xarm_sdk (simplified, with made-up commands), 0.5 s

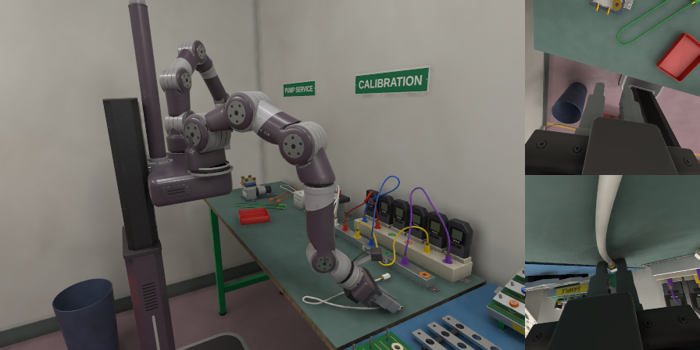R 393 -553 19, 71 -32 -62, 42 91 1, 13. L 294 395 304, 0 0 -100, 10 -99 0, 23. Base. Camera -150 -1020 533, 40 88 -25, 91 -42 -5
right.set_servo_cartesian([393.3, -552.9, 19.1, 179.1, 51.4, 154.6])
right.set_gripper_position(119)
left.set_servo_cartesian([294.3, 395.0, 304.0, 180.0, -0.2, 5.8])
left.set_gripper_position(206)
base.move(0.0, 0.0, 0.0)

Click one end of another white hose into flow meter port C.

right.set_servo_cartesian([387.5, -537.2, 72.9, 177.5, 51.3, 158.0])
right.set_gripper_position(0)
left.set_servo_cartesian([294.5, 394.9, 303.9, 179.9, -0.2, 5.8])
base.move(0.1, 0.0, 0.0)
